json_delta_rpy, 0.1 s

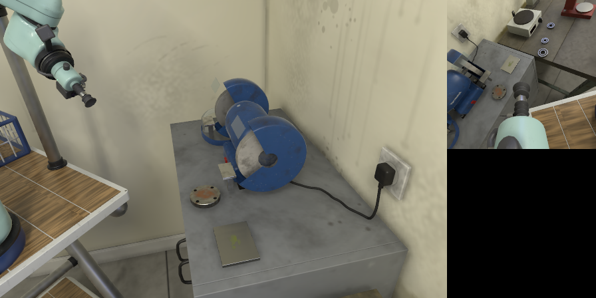R 374 196 314, 82 -7 -56, -10 -99 -3, 40. Camera 911 -131 542, -49 70 -52, 83 55 -6

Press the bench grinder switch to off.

{"arm": {"position": {"x": 19.0, "y": -3.7, "z": 8.4}, "rotation": {"roll": -1.9, "pitch": -0.6, "yaw": 1.0}}}
